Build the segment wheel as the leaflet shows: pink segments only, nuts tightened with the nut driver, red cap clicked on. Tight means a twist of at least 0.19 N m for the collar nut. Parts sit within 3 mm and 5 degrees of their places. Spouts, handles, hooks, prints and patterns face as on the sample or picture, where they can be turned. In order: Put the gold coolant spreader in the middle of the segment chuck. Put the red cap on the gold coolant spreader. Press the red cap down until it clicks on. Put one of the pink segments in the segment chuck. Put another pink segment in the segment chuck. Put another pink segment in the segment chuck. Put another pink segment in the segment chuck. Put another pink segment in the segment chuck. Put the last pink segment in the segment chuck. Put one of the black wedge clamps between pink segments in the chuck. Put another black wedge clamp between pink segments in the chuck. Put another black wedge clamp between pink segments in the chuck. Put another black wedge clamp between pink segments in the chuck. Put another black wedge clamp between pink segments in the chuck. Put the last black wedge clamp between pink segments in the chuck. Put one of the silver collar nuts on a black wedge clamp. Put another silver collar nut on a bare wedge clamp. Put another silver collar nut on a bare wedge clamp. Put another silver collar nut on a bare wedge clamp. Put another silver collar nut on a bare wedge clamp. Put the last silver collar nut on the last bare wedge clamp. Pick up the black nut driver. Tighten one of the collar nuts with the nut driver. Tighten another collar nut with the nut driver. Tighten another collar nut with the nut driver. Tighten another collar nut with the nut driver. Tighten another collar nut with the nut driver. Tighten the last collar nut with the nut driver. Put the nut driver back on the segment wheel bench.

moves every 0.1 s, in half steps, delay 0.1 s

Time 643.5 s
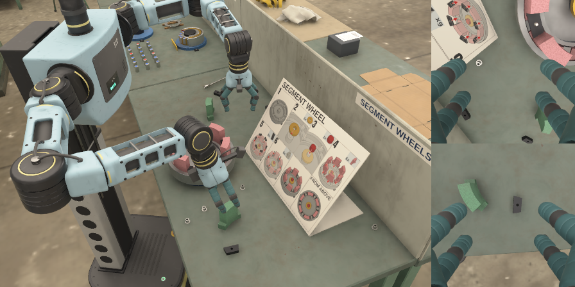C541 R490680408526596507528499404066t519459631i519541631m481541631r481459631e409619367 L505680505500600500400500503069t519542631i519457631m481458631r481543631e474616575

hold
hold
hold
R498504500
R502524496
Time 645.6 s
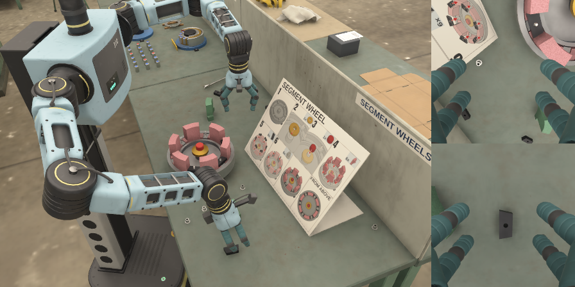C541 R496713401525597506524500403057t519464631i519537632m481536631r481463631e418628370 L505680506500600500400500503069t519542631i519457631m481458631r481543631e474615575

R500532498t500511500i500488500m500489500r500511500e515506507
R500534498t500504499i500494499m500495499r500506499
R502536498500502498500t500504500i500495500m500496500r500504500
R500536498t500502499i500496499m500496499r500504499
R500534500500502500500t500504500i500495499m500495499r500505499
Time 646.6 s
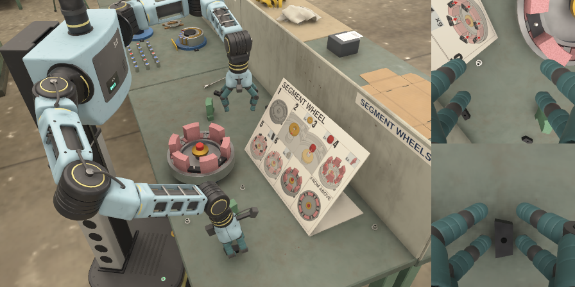C541 R497726400525597506522500402025t519479631i519520630m481521630r481480630e422632373 L505680506500600500400500503069t519542631i519457631m481458631r481543631e474615575

hold
hold
hold
Rt500506500i500495500m500495500r500505500
R498500502
Rt500506500i500494500m500495500r500505500
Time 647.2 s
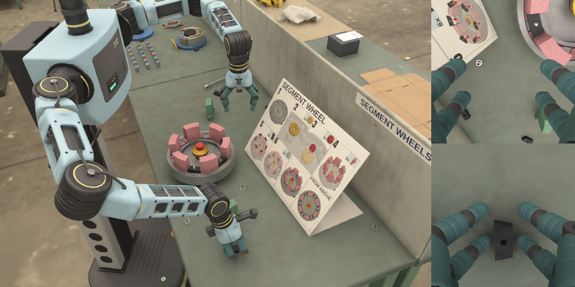C541 R497727400525597506522500402024t519480632i519520631m481521631r481480631e422633373 L505680506500600500400500503069t519542631i519457631m481458631r481543631e474615576

Rt500506500i500495500m500495500r500505500
Ri500495500m500494500r500505500
Ri500496500r500505500
Rt500502499i500497499m500496499r500503499
Ri500499500m500494499r500504500
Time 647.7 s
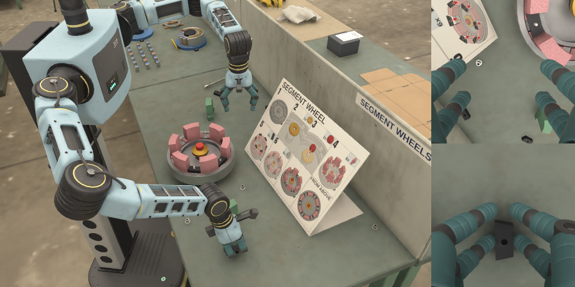C541 R497726400525597505522500402009t519488631i519513631m481518632r481485632e422633373 L505680506500600500400500503069t519542631i519457631m481458631r481543631e474615575

Ri500499500m500492499r500504499
Rm500491498r500505499
Rt500499500m500490498
Rm500490497r500506498
Rt500490500i500509500m500489497
Rt500482501
Rt500481501i500510501m500490497
Rt500480500i500512501
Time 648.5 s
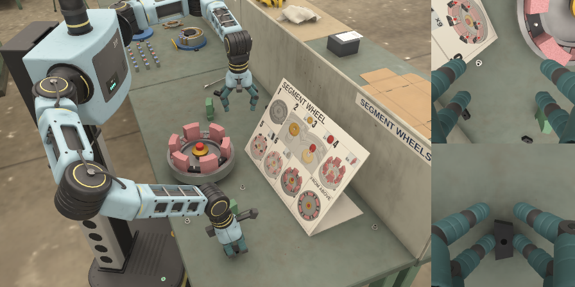C541 R497726400525597505522500402026t519476631i519519631m481517632r481485632e422633373 L505680506500600500400500503069t519542631i519457631m481458631r481543631e474615575

Ri500512500
Ri500511500
Ri500511499r500507498
Ri500510499
hold
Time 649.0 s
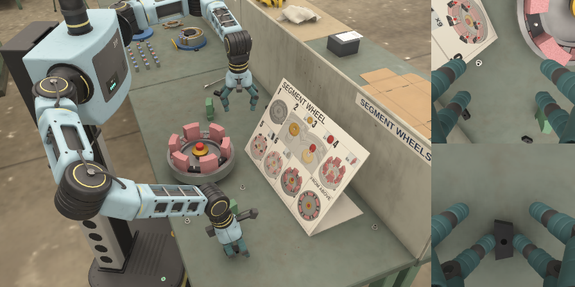C541 R497726400525597505522500402057t519460631i519534632m481517632r481485632e422633373 L505680506500600500400500503069t519542631i519457631m481458631r481543631e474615575

hold
hold
R498474504500496498500
R493444509500490498500
R486406523500476498500m500491498
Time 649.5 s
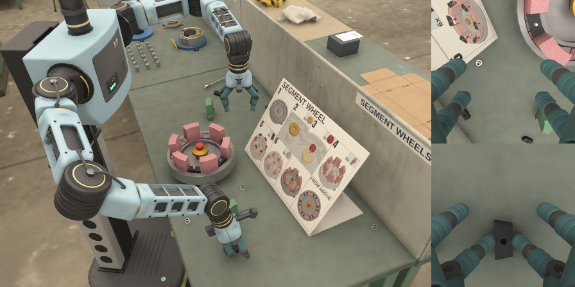C541 R497725400525597506523500403063t519460631i519540631m481516632r481484632e422633373 L505680506500600500400500503069t519542631i519457631m481458631r481543631e474615575

R472384546500460500500
R453376572500444500500m500492498
R437382599500432502500
R425396620500424500500
R418414633500418502500e496472496
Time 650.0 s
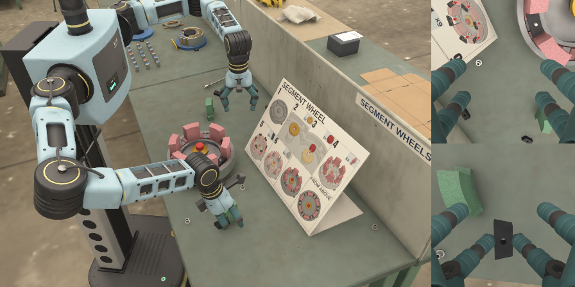C541 R490704411523597513551499414063t519460631i519540631m481516633r481484632e415626369 L505680506500600500400500503069t519542631i519457631m481458631r481543631e474615576

R411430641500414502500e516480505
R408442646500410502500e533482511
R404454650500408502500
R404464654502408502500
R402474656502410502500
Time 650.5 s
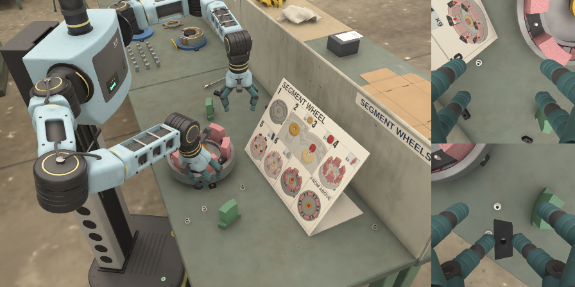C541 R473691439512597522590499456063t519460631i519540631m481516633r481484632e417622369 L505680506500600500400500503069t519542631i519457631m481458631r481543631e474615575

R402484656502412502500
R404492654502418500500
R406502648502424500500e615508587
R414510633502434500500e606512594
R423520616502446502500e592516593
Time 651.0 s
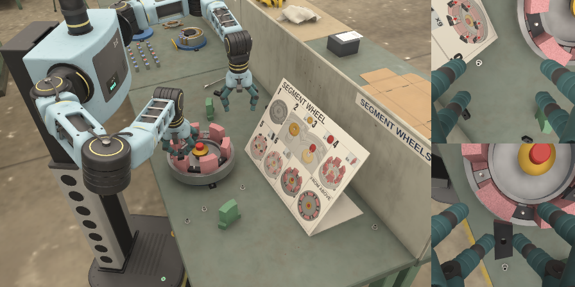C541 R455689468498597525600499510063t519460631i519540631m481516633r481484632e435623380 L505680506500600500400500503069t519542631i519457631m481458631r481543631e474615575

R442528589502460502500
R456534564502470500500
R472526538
R484516519
hold
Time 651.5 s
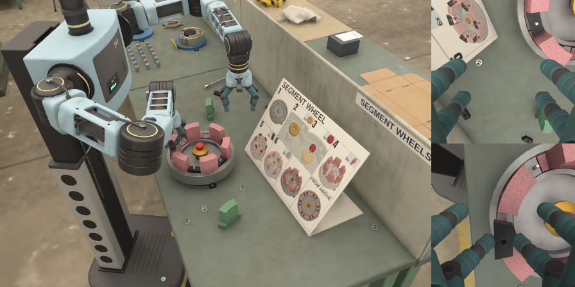C541 R445695483492597524594500533063t519460631i519540631m481516633r481484632e449626394 L505680506500600500400500503069t519542631i519457631m481458631r481543631e474616575

R496502502500498500500
hold
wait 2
R496502500
R494506499502500500500
R492510499
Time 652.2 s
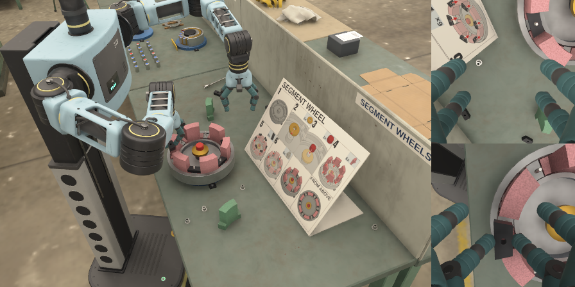C541 R445695483492597524594500534063t519460631i519540631m481516633r481484632e449627395 L505680506500600500400500503069t519542631i519457631m481458631r481543631e474616576

R494512499502500502500
R496514500
R496516500
R496516500
R498514500
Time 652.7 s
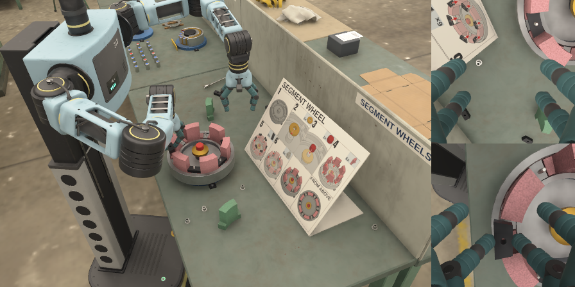C541 R444698483491596525594500534063t519460631i519540631m481516633r481484632e449628395 L505680506500600500400500503069t519542631i519457631m481458631r481543631e474616576

R500514500
R500514500
R502514502
R504514502
R506512503
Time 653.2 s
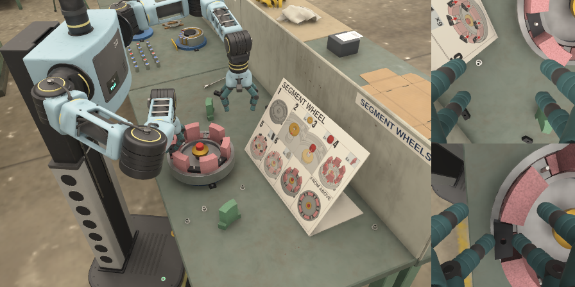C541 R444701483490596525594501534063t519460631i519540631m481516633r481484632e449630395 L505680506500600500400500503069t519542631i519457631m481458631r481543631e474616576

R506512503
R504512502
R504514502
R502514500
R500514500
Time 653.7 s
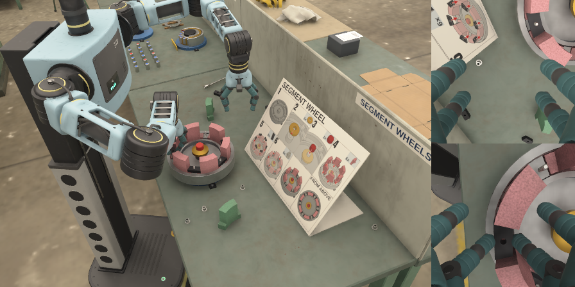C541 R446704484490596525594501534063t519460631i519540631m481516633r481484632e449631396 L505680506500600500400500503069t519542631i519457631m481458631r481543631e474616575

R498514500
R498514500
R498514500
R498514500
R498514500
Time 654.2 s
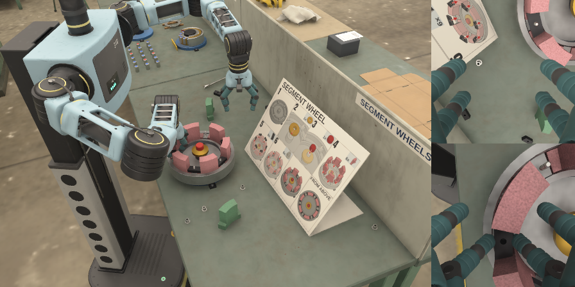C541 R446707484490596525594501534063t519460631i519540631m481516633r481484632e449633397 L505680506500600500400500503069t519542631i519457631m481458631r481543631e474616576

R498514500
R498514500
R498514500
R498510500
hold
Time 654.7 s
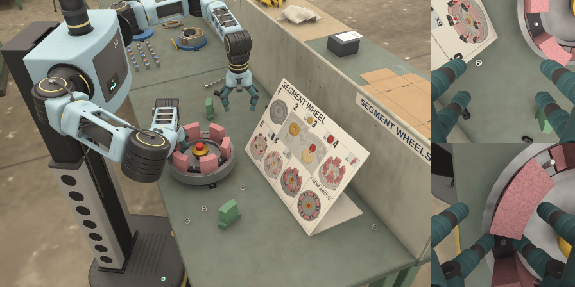C541 R446710484490596525594501534063t519460631i519540631m481516633r481484632e449634397 L505680506500600500400500503069t519542631i519457631m481458631r481543631e474616576

hold
R498498500
hold
hold
hold
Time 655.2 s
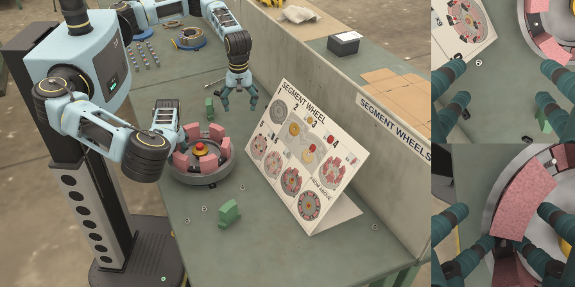C541 R446710484490596525594501534063t519460631i519540631m481516633r481484632e449635397 L505680506500600500400500503069t519542631i519457631m481458631r481543631e474616575

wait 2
R498502500m500495499r500504499 L492514521502510500500
Rm500499500r500501500 L490530547502522500500
Rt500498500i500502500m500502500r500498500 L495550582504540498500
R498500500t500495500i500505500m500504499r500496500 L504564609506556499500
R498496500t500491500i500510500m500513498r500485499 L522574629510572497500
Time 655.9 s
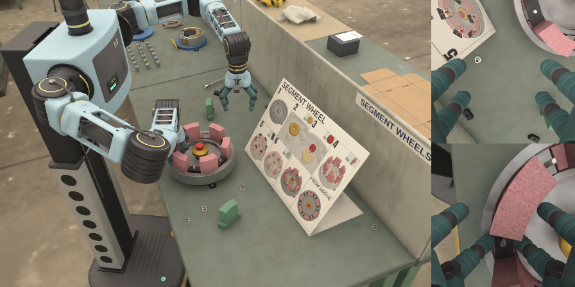C541 R446710484490596525594501534064t519460631i519540631m481518633r481484632e449635397 L504684511500600501401500513069t519542631i519457631m481458631r481543631e472617580

R498490500i500508500m500526498r500469498 L538578640510584497500e460518567
R500468496498504500500t500498500i500502500 L555578644512594495500
R505444488494508497500t500504500i500496500m500515499r500484499 L567574643511598493500
R514414473484516495500t500506500i500495500r500496499 L576572637511598491500
R526392458475524492500m500501500r500501500 L580568632509592489500
